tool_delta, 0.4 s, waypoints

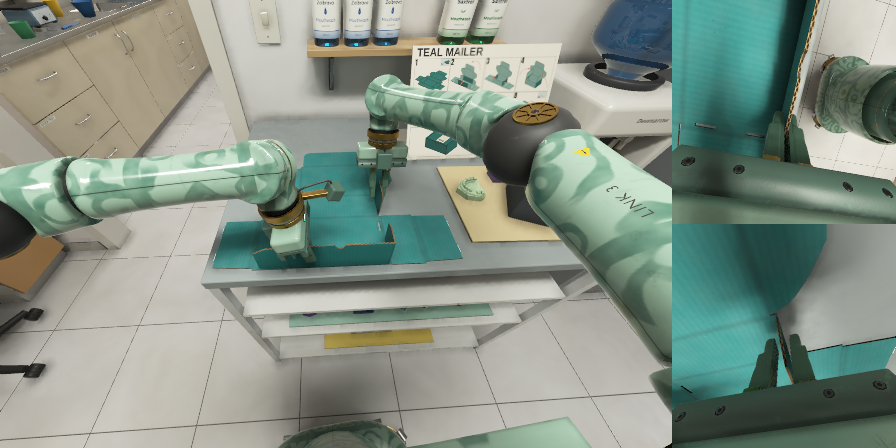R 106 417 459, 2 97 -25, 100 -1 4, 16. L -52 402 260, 22 98 0, 5 -1 -100, 3. Base. Head -8 50. Camera 454, 0 77 64, 100 0 0

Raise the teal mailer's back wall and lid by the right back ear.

R501500502500498500500 L499501504499500500498 B500500500 E500500
